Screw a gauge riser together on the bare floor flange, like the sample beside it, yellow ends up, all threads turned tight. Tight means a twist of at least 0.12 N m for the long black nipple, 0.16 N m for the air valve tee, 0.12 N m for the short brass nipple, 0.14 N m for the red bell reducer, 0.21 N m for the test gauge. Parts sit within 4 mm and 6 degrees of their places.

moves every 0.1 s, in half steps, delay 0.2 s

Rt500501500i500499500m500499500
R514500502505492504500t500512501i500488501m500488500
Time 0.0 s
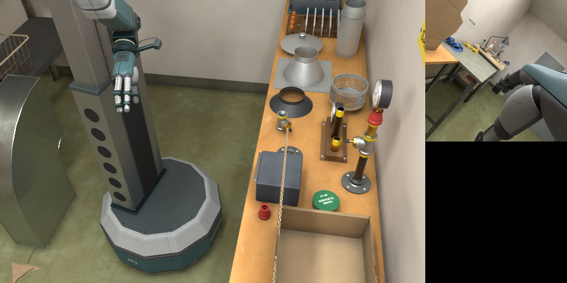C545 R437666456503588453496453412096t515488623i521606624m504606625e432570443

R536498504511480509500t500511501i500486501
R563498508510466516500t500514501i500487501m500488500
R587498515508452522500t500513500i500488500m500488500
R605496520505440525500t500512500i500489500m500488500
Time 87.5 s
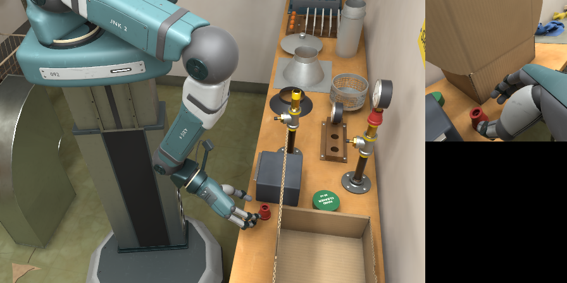C545 R514705397578559521525500403044t515517624i521577626m504576625e495595397

R523518506500496500500
R517514504500496500500i500499500
R510508503t500505500i500496500m500499500
R506504502i500495500m500496500
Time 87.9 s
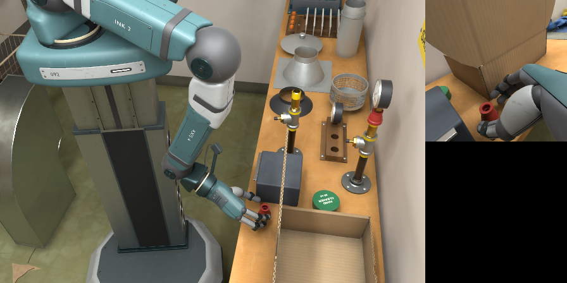C545 R519709399577559523529500404044t515517624i521577626m504576625e496597400

Ri500495500m500495500
Rt500504500i500495500m500495500
R500500500i500495500m500495500
Rt500504500i500494500m500495500
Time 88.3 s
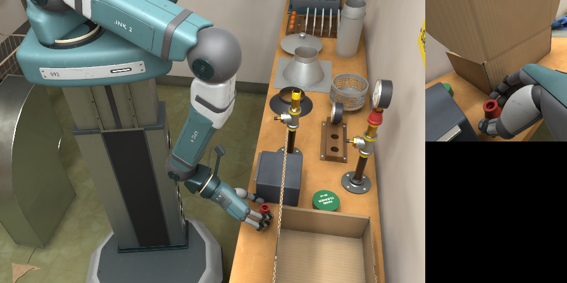C545 R522710399577559525530500405036t516522624i521572626m504573625e496598401

Rt499504500i500494500m500495500
Rt499504500i500494500m500495500
Rt500504500i500494500m500495500
Rt500504500i500494500m500500501
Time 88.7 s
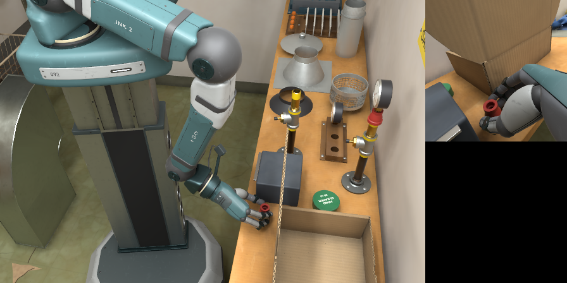C545 R522710399577559525530500405026t515526624i521565626m504567625e496598401

Rt500503499i500498499m500499499
Rt501509498i500495498m500498499
Rt501515496i500491497m500495498
Rt501516495i499490496
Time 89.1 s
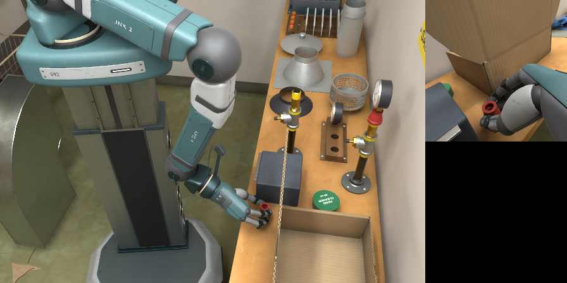C545 R522710399577559525530500405021t515527625i521561626m504565626e496598401

Rt501516495i499489496m500494498
hold
Rt501515496
hold
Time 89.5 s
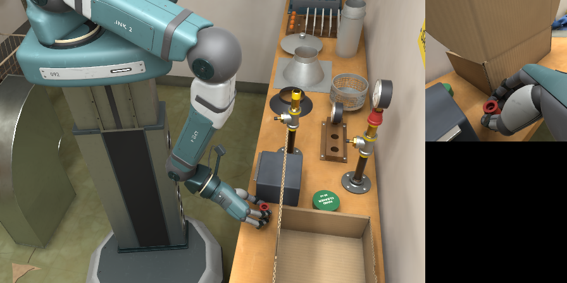C545 R522710399577559525530500405018t515529624i521560625m504564625e496598401

R500498500
R500484500
R496468499
R486450498503506490500
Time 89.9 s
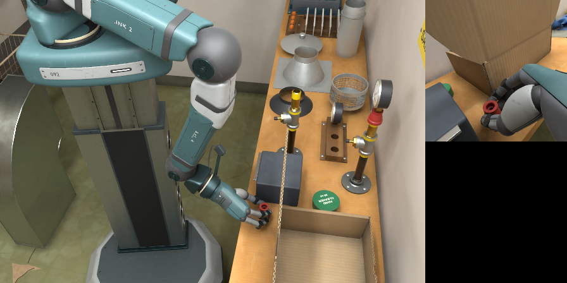C545 R522710399576560525530500405018t515529624i521560625m504564625e496598401

R476434501508510481500
R479426516511508478500
R490424534511502475500
R506424552512494473500
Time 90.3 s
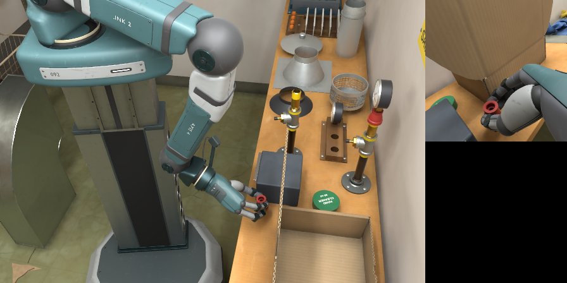C545 R519700399581554523527501404018t515529624i521560625m504564625e497592400

R517426567512488476500
R526428571510482482500
R532432574509480486500
R541434573504478493500
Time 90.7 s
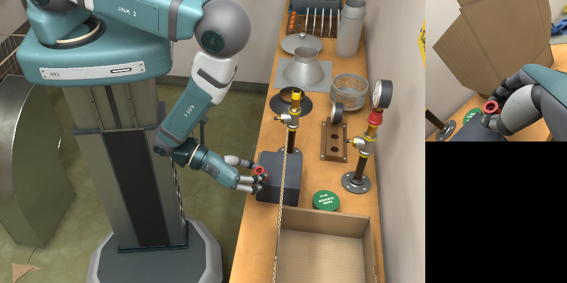C545 R519682409588536530530505405018t515529624i521560625m504564625e501586407

R549434572498476499500
R555430572493476505500
R555428572488474511500
R550432565484476516500
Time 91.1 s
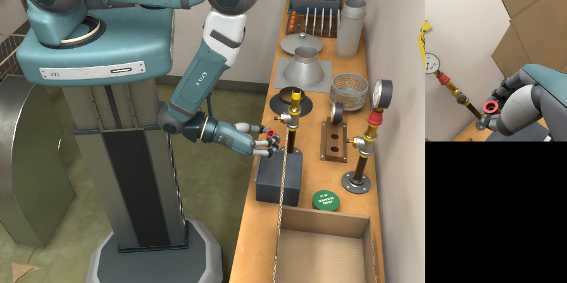C545 R528667425584531545545505411018t515529624i521560625m504564625e505572420

R542440556482478516500
R530454546483482514500
R523464538487484513500
R523468538486484514500t500516496m501494498
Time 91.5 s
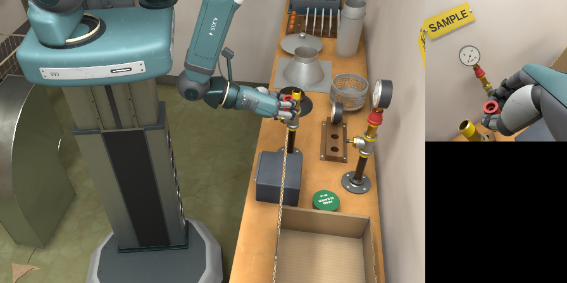C545 R539654439571545554560501420018t515529624i521560625m504564625e502546432

R524470540483482514500
R517490530487486513500
R509510518494492508500
R504512508497496503500
